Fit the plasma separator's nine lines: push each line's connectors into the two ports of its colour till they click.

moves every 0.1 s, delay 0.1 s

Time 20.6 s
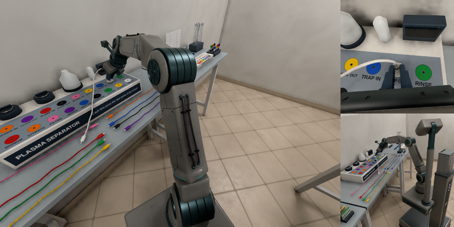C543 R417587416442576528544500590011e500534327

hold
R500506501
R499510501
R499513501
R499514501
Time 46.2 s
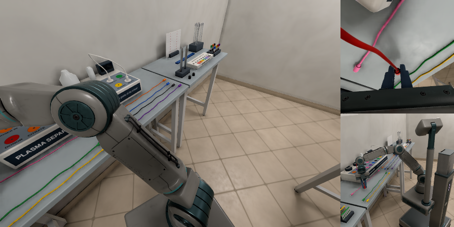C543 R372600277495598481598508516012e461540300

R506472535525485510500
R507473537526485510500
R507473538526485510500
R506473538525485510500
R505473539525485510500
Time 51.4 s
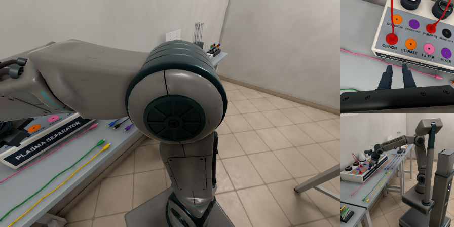C543 R395582315459586531520476595021e505520282

R534512532506472485500
R529512536506472485500
R524512540505472485500
R519512544505472485500
R516512546506473485500
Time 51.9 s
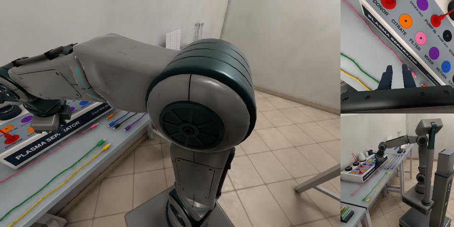C543 R409587331469593521471470591021e506521284

R514514545506473485500
R512519540506473485500
R509528528505475487500
R505533514504479489500
R502524504503487494500
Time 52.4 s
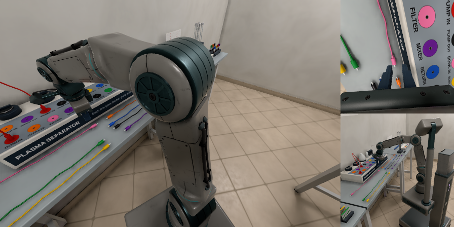C543 R415598350484597518428476564021e499523297

hold
hold
R500500500
hold
hold
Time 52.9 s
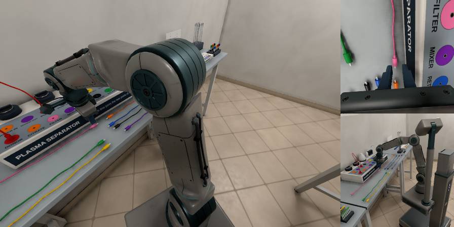C543 R415602350486597519422477558021e498523297

R501510500500503499500
R501519500500505499500
R501521501
R502515499
R508508495504501494500
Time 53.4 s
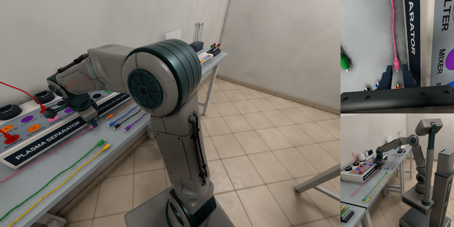C543 R416609350487597520424478562021e497524299

R513503490509502488500
R517501486511502484500
R519502485511502483500
R518501487511502483500
R517499487512502484500
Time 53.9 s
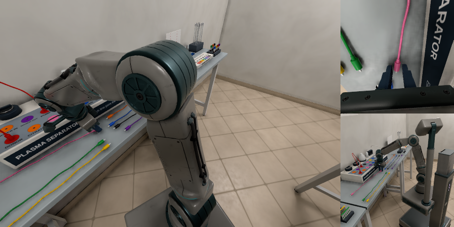C543 R423610345509593535422485561021e494524295

R511499492512502484500
R504500496511502484500
R500501500511503484500
R500501500511503484500
R500500499511502484500
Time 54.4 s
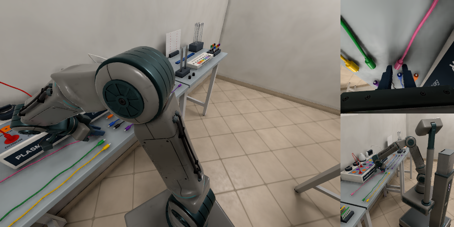C543 R426609342535578552422494562021e483528298

R499501499510502485500
R499503499507501490500
R500505500
R501504500
hold
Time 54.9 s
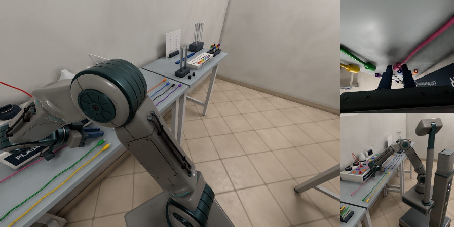C543 R426609342549563560423500563021e474532300

hold
hold
hold
R511498491
R518491482
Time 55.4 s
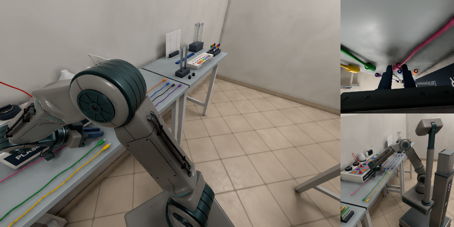C543 R426609342549563560423500563021e475531299

R512481484
R495478495
R482484506
R479493510
R485498508
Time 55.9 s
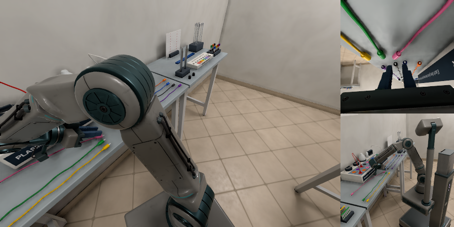C543 R425601339549564559423500564021e477530297

R494500504
hold
hold
hold
hold
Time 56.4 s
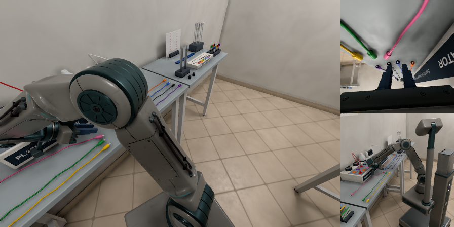C543 R423602340549564559423500563021e476531298

hold
hold
R492486490500500500540
R484472479500500500540
R480465473500500500540
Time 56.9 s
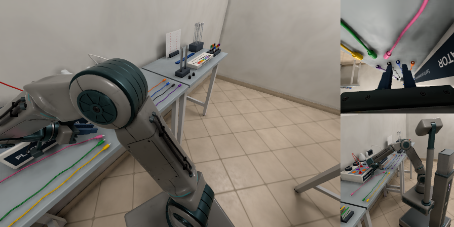C543 R420596336549564559423500563057e475531297

R482466474500500500515
R483472476
R485478479
R490488488
hold
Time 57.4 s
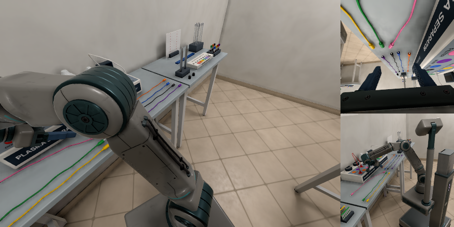C543 R412584325548564559423500564072e470533294

R500500500
hold
R502501502500500500460
R513509510500502500460
R525517520500504500466
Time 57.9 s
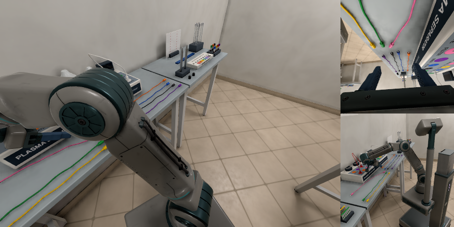C543 R412584325549564559423500564048e471532294

R530525523500505500500
R526528520500505500500
R517532512500505500500
R508533506500504500500
R502523501499503500500
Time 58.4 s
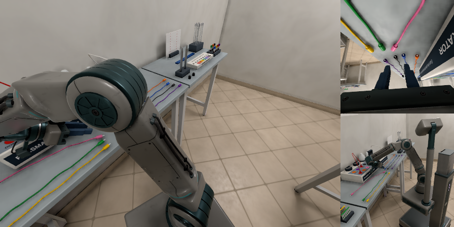C543 R424598334554564555429500570030e475531297

hold
hold
hold
R504508503501499500500
R507516505501499499500
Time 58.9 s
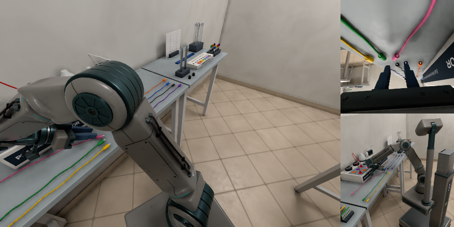C543 R425603335554564554429500571030e474532298

R507518505501500499500
R504515503
R503512502
R501509501
R500505500
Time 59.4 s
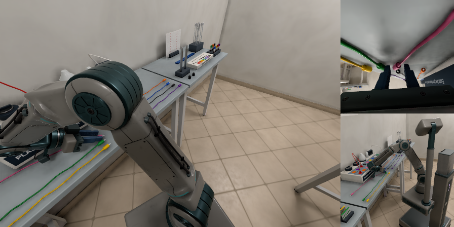C543 R427609336555563555429500571030e473532299

hold
hold
R500502500
R500501500500500501471
hold
hold
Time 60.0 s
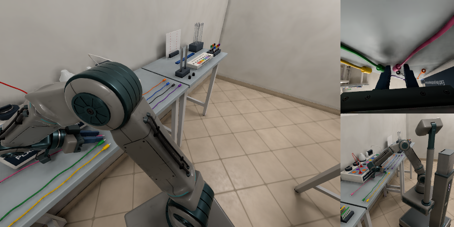C543 R427609336555563555430500571012e472532299

hold
R499498500499500502500
R497486500498505510500
R494472499496512520500
R490469498495516526500
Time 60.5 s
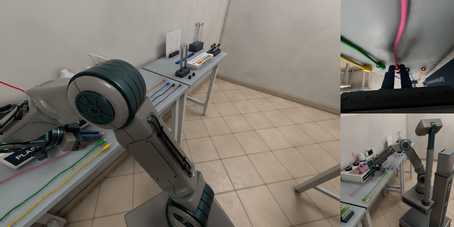C543 R425602336548574547438490578012e478530297

R486476498495516528500
R483482498495516528500
R482482498495517528500
R481483499495517528500
R481483500495516528500
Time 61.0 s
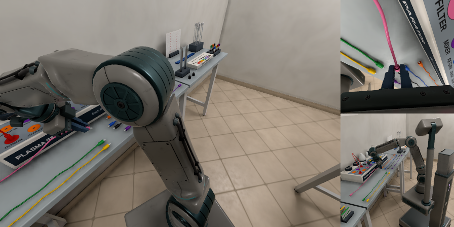C543 R418594335520593532469475592012e489525294

R481483500495516528500
R481482500495516528500
R481482500495517528500
R481481501495516529500
R479481502495516529500
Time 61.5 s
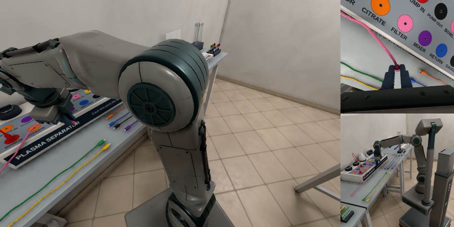C543 R407584335476594523513479597012e501522288

R477482503495516528500
R472486507495516527500
R466492512495515526500
R462502515496512520500
R463509516498508513500
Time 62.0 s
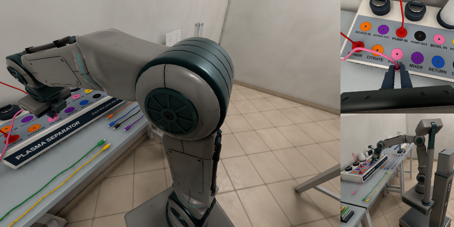C543 R392580340446580527541497591012e503521287

R475508510499504507500
R490503504500501503500
hold
hold
hold
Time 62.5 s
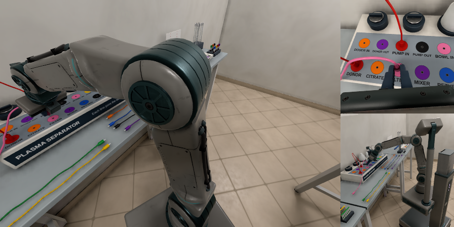C543 R386582342442577528544500590012e499522290

hold
hold
hold
R499504502
R498508504
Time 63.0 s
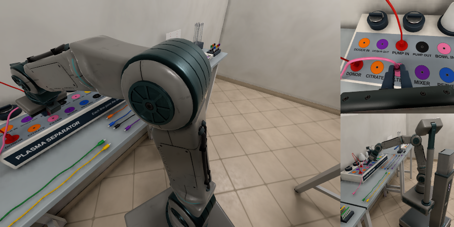C543 R386582342442577528544500590012e499522291

R499510504
R500507502
R500506500
R500507500
R500505500
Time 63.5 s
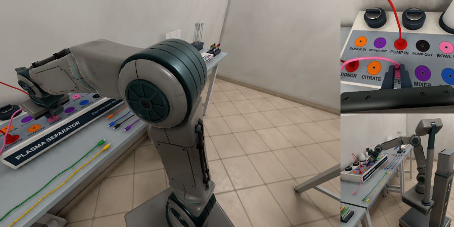C543 R385586343442577528544500590012e498522292

hold
R500503500
hold
hold
R500507500
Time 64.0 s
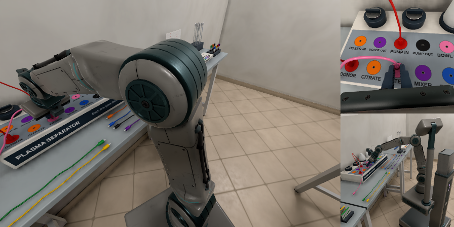C543 R385586343442576528544500590012e498522292

R499510501
R499513501
R499515501
hold
hold
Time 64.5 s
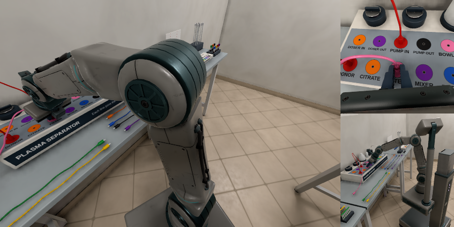C543 R385588343441575529544500590012e497523292

R499506501
R500502500
R500499500
R500498500
hold
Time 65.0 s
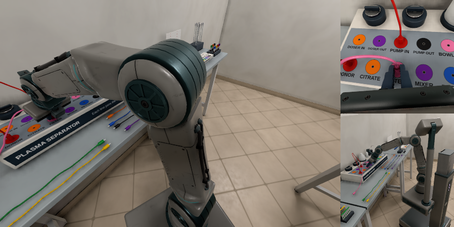C543 R386588343442577528544500590012e497523292

hold
R500500500
R500501500500500500510
hold
hold
hold
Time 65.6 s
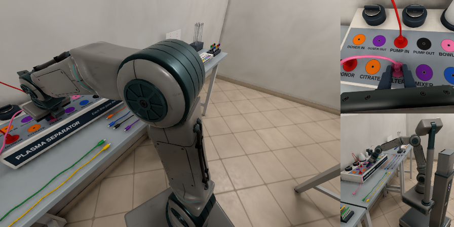C543 R385588343443577528544500590022e497523292

R503499499499501500500
R518490492495504499500
R534480482490509498500
R539476471484514497503
R531482463480517495500
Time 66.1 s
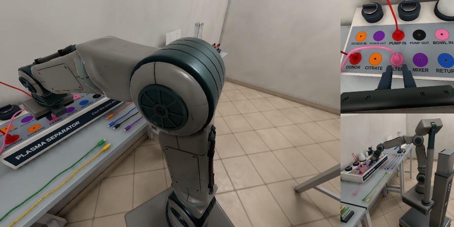C543 R398581335449583523557513581025e505521285

R513492455477519494500
R497501449475521493500
R484509447474522493500
R479511447475522494500
R476510449475521494500
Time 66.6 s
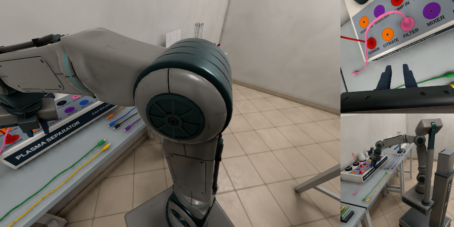C543 R395582312461592504581532549025e502521285

R473509451474521494500
R469509455474522494500
R465509457475522494500
R461509460475522494500
R458508464475522494500
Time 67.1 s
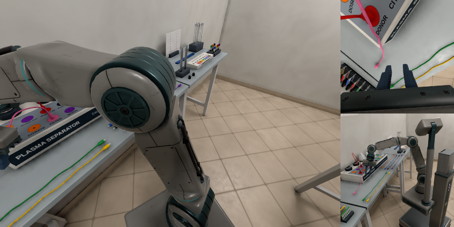C543 R378587289468592477594533499025e484526293

R456507467475522495500
R454507469475522495500
R454509471475522495500
R458514473475522495500
R470523482477520496500
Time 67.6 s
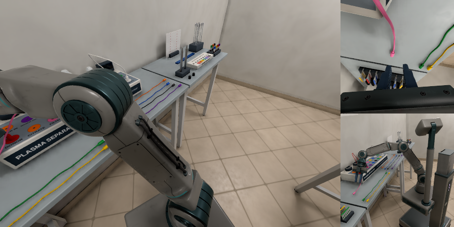C543 R356592273462580453587513452025e465537298

R484530491481517496500
R494522498489511498500
R498509500
hold
R501500501500500500500
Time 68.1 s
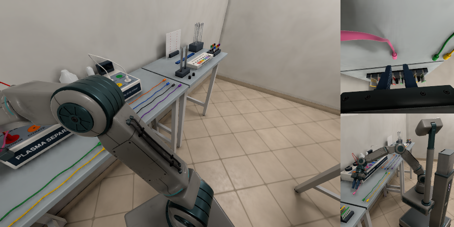C543 R351600270456572446578500438025e462539300

R500502500
R496511498500502500500
R491520496500505500500
R491523495500505500500
R494519496
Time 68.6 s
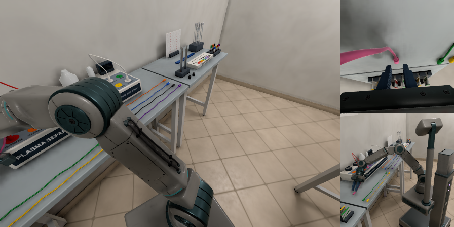C543 R348607269454572448575500434025e460541300

R498514499
R499510500
R500505500
hold
hold
R500502500
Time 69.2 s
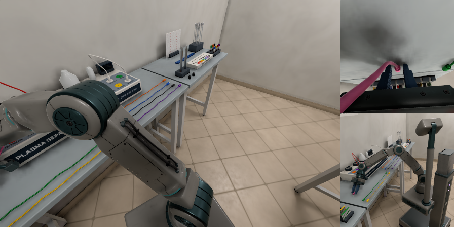C543 R347611269453571448575501434025e458542301

R500501500500500499475
hold
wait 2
R501498499501499500500
R505483498505496500500
R510466500511492500500
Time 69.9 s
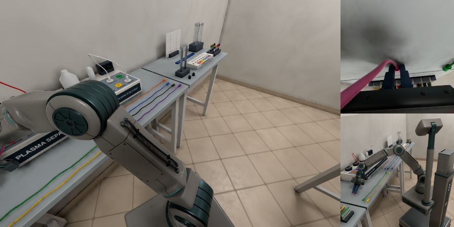C543 R348610269454572448575501434011e459541299

R519461511516488500500
R527469524518487500500
R534480535518486500500
R538486540518487500500
R538490543517487500500
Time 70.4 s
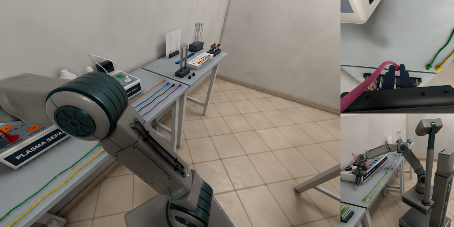C543 R360595279463585462587517454011e470533295

R538491544517487500500
R538491544518487500500
R537490544518487500500
R537489544518487499500
R537490544517487499500
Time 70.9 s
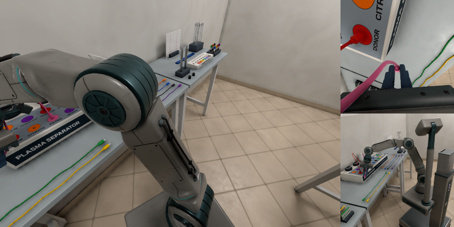C543 R380590301469593482594528482011e485526294

R537490544517488500500
R537489544518488500500
R536489544518487500500
R535489544518487500500
R534489546518487500500
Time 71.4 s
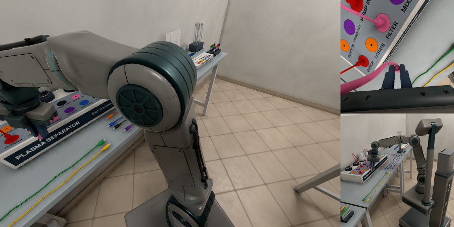C543 R400584326471595506595528516011e499522289

R532488547519486500500
R528488550520485500500
R522490552521485500500
R505493551521485500500
R486497549521486500500
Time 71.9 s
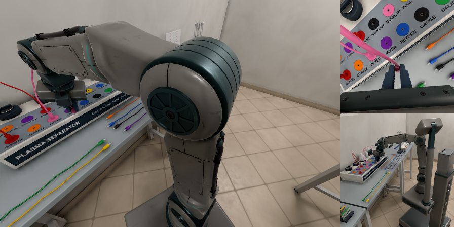C543 R412578351466589531586517548011e506521286

R471502544517488500500
R466504538514490501500
R466505534510493501500
R467506532508494501500
R468507532507495501500
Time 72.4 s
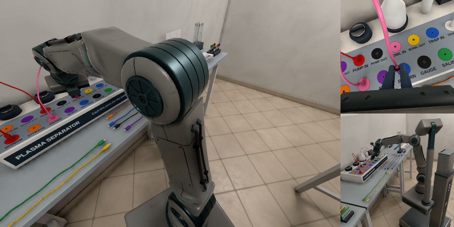C543 R399580369461581543578504563011e494524297

R472506530506496501500
R482503519504498501500
R493501508502499500500
hold
hold
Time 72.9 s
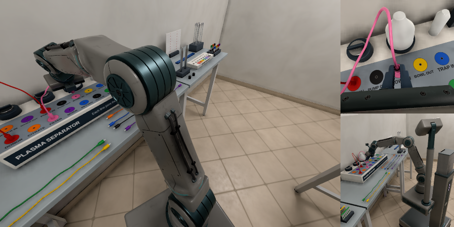C543 R389582379458578547574500567011e487528303

hold
hold
R500504501
R500508502
R500510502
R500508501
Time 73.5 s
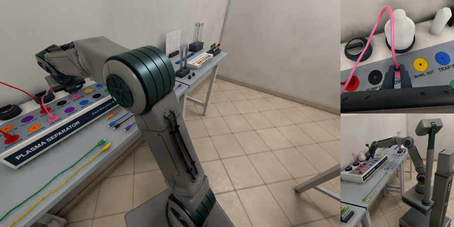C543 R389584380458578547574500567011e486528304

R500507500
R500506500
R500505500
hold
hold
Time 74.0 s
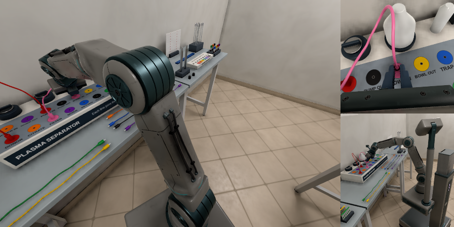C543 R389586380458577547574500567011e486528304

R500507501
R499510501
R499513501
R499515501
R499514502
